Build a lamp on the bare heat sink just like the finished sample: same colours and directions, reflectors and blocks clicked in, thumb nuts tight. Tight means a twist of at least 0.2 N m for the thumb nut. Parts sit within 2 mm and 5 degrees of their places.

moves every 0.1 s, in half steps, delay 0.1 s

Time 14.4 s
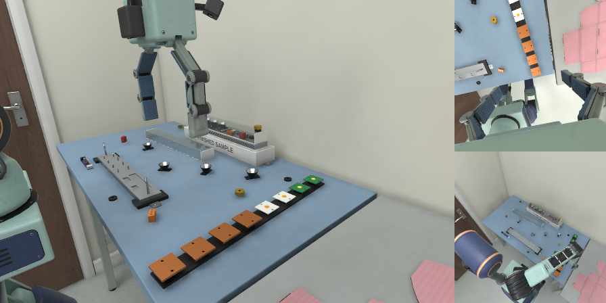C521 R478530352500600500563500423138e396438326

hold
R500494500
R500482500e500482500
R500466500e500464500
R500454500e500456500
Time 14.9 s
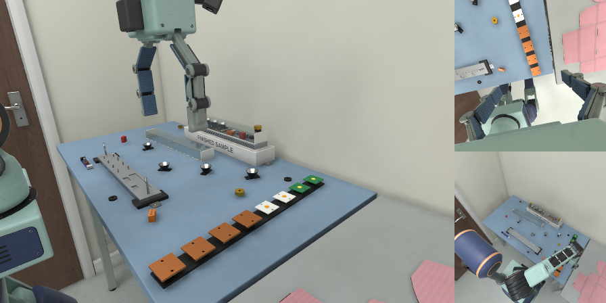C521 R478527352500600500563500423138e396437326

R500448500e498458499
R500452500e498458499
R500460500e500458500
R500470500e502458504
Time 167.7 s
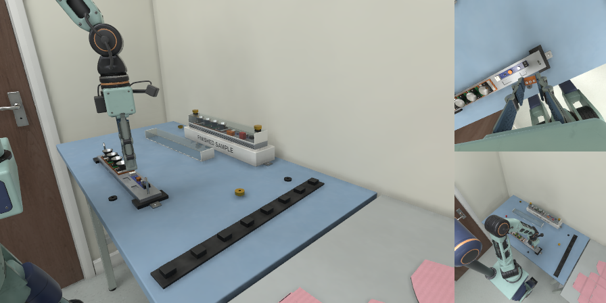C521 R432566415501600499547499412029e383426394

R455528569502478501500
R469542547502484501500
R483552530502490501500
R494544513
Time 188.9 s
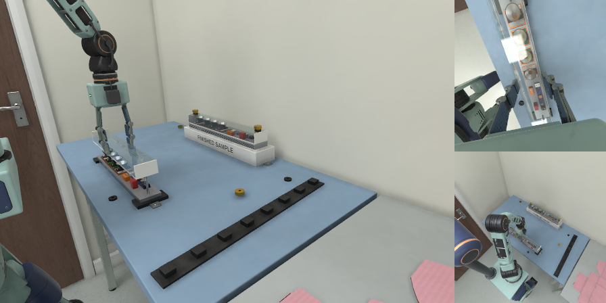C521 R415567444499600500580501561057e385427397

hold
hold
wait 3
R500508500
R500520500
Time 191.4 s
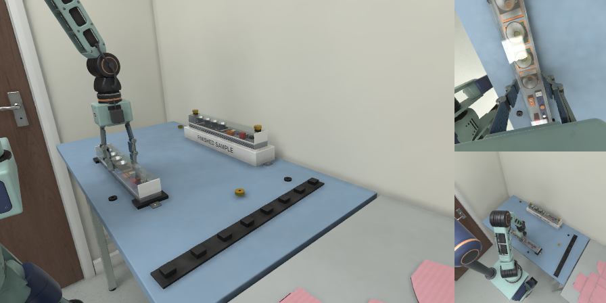C521 R415580444500600499580501561057e389433408

R502502501
hold
hold
R500502500
R498502499502500501500
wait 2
R499502497
R504500498
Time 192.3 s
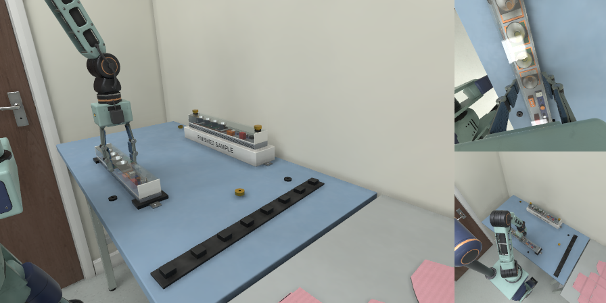C521 R415580444499600500580501560057e390433408

R501498503
R497500505
R497500501
hold
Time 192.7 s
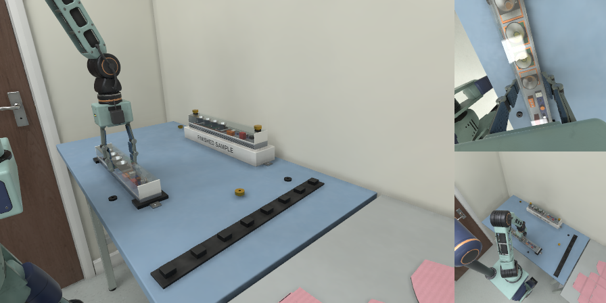C521 R415580444499600500580501560057e390433408

hold
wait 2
R503502499498500499512
hold
hold
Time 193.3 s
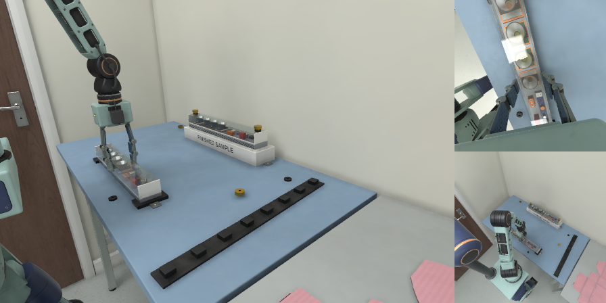C521 R415581444499600500580501561059e390433408

R500500500500500500500
R497498501
R498486499
R500470500
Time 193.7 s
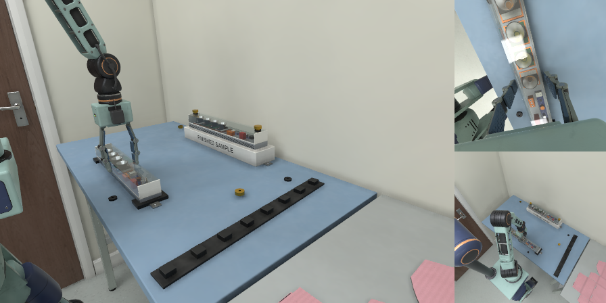C521 R415579444499600500580501561069e389433407

R504446498
R513430499500500500467e480470451
R539436495
R571454489
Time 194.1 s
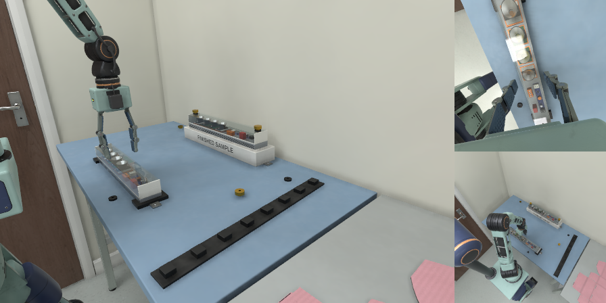C521 R417568444499600500579500561067e387428400

R601478485
R617494486
R622506485
R621512484
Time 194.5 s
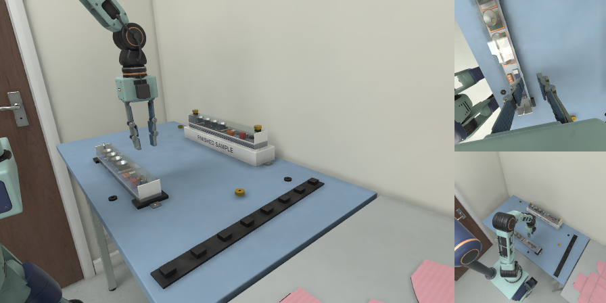C521 R439563441499600500579501561036e394428399

R624516483499502497500
R621516484
R622516482e567540522
R622516482e569544519
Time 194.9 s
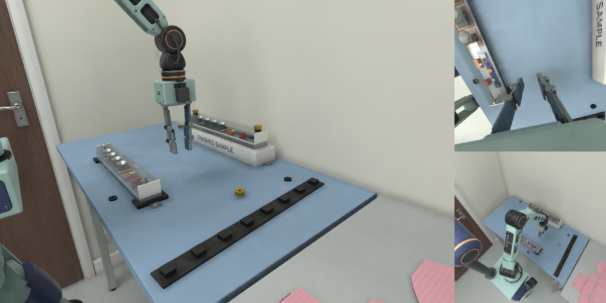C521 R466567437499600500580501560036e409436404

R621516484e571548513
R624516483e574554508
R621514484e574558503
R621514484e575564499
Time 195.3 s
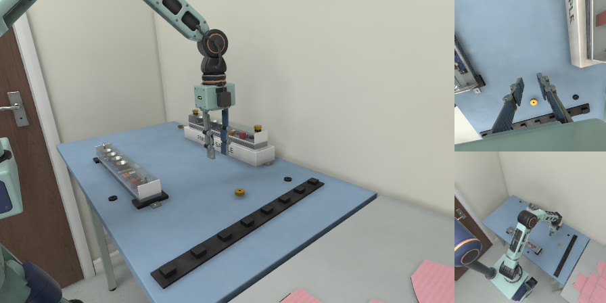C521 R496571433498600500580501560036e429450407

R622516485501502498500e578572494
R624516483e579580489
R622516485
R614518486
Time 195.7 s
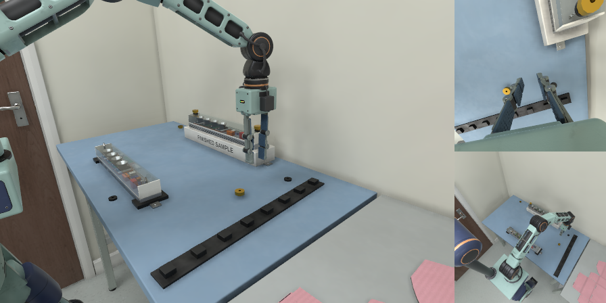C521 R520574430498600500580502560036e443463406

R594528488
R569538493
R536536500
R514530500
